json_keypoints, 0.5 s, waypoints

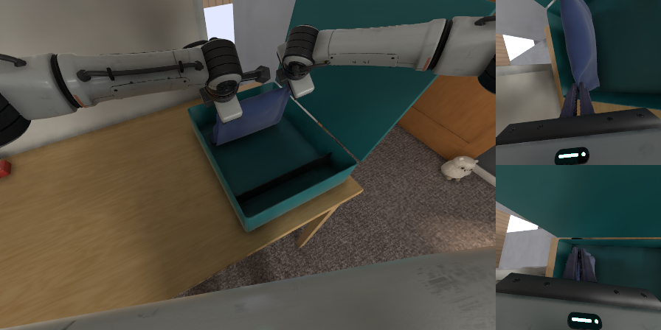R 692 -230 949, 63 -22 -75, -77 -26 -58, 6. L 616 -6 947, 59 3 -81, -77 -26 -58, 7. Base. Head -9 54. Camera 142 -11 1328, 57 -9 -81, -15 -99 0
{"right": {"points": [616.7, -203.6, 1039.0, 702.4, -226.0, 957.0, 682.1, -233.0, 941.9]}, "left": {"points": [545.5, -10.5, 1044.1, 605.9, -9.9, 939.5, 626.8, -2.9, 955.1]}, "base": [0.0, 0.0, 0.000], "head": [-0.149, 0.951]}

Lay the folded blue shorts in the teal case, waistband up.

{"right": {"points": [526.6, -243.1, 946.4, 610.7, -258.9, 861.4, 592.2, -265.3, 847.6]}, "left": {"points": [456.6, -48.8, 949.9, 515.9, -41.8, 845.0, 535.0, -35.3, 859.2]}}
